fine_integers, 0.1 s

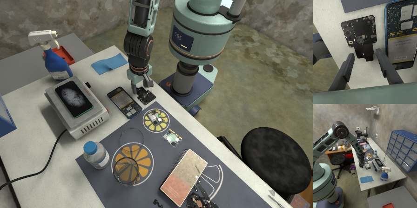R 540 117 15, 0 0 -100, 100 1 0, 49. Camera 805 465 579, -40 -37 -84, -75 66 7
54002,11687,1494,22080,22321,-18,4866

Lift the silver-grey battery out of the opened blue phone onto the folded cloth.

54896,11520,2906,23619,20691,-25,5415
